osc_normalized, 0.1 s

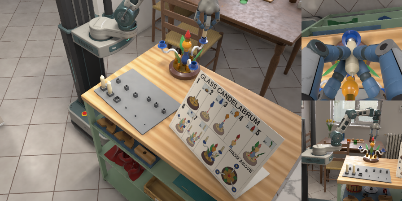R 593 262 223, 0 0 -100, 63 -77 0, 13, tips 0 -16 156, 16 0 155, 0 16 156, -16 0 156. Base. Camera 1267 -898 1042, -47 51 -72, 74 67 0

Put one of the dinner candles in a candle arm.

[0.001, 0.000, -0.015, 0.000, 0.000, 0.000, 1.00, 0.000, 0.000, 0.000, 0.000, 0.000, 0.000, 0.000, 0.000, 0.000, 0.000, 0.000, 0.000, 0.000, 0.000, 0.000]
